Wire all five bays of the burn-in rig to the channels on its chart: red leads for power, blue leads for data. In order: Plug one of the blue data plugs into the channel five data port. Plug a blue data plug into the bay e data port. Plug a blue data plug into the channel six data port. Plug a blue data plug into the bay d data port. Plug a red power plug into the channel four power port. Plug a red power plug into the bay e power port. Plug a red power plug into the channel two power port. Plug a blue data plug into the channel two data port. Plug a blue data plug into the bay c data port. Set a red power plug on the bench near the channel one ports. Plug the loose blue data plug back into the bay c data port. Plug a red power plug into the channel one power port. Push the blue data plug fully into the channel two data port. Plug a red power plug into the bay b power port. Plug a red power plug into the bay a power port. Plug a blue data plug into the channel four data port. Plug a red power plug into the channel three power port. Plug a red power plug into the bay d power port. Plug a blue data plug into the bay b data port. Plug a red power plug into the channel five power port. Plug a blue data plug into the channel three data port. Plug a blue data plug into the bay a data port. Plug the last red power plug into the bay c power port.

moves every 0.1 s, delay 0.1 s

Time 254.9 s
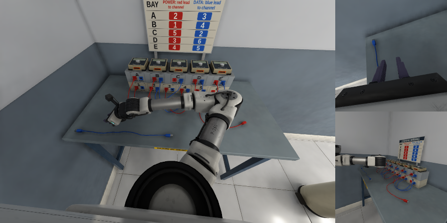C550 R419620342421559517521500598028e555574326 E505550

R448505486500494500500
R448506485500495501500e449509520
R449507486500494501500e448508516
R456509488500495500500e457506512
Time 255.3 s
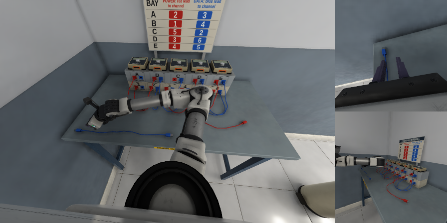C550 R397621336420559509511500599028e534577336 E505550

R466510491500496500500
R480509494500497500500
R490507497500497500500
R496505499
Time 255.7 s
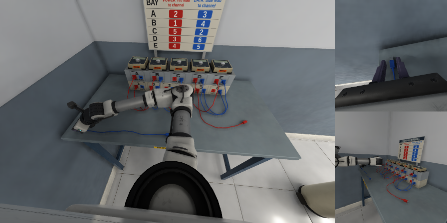C550 R382624332420560503505501600028e519578340 E505550

R499503500
hold
hold
hold
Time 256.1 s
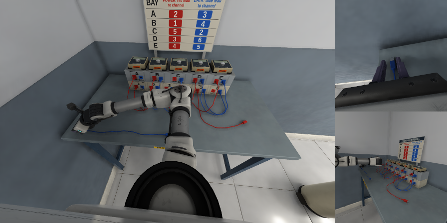C550 R381626331420560502503501600028e517579340 E505550

R501505500500502500500
R501510500500503500500
R501512500
R500511500501501501500
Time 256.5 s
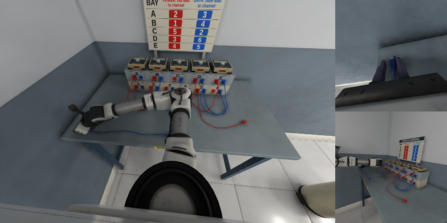C550 R382628331420559504506501600028e518581340 E505550

R500508500
R500505500500500500500
R500502500
R500501500
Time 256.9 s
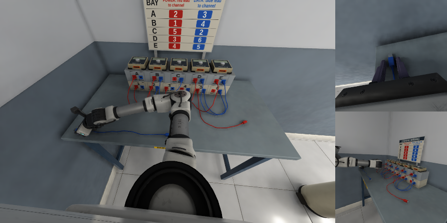C550 R382631332419559505506500600028e518585339 E505550

hold
R500501500500500500472
hold
hold
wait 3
